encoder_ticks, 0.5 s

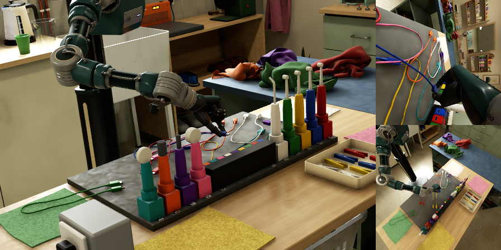R joints 26 61 -34 79 111 -50 -113, 575 -339 88, 57 1 -82, 5 100 5, 4, tips 14 33 124, 16 58 126, 7 45 62, -10 43 56, -22 42 50. Torso joints 779. Base. Camera 1229 -1849 710, -42 84 -34, 90 42 -8
2349,2739,1663,2947,3312,1474,767,4,14,33,124,16,58,126,7,45,62,-10,43,56,-22,42,50,779,0,0,2048

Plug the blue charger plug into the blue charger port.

2443,2678,1565,2907,3107,1654,1072,0,18,59,114,21,32,114,7,45,63,-10,43,56,-21,41,51,779,0,0,2048
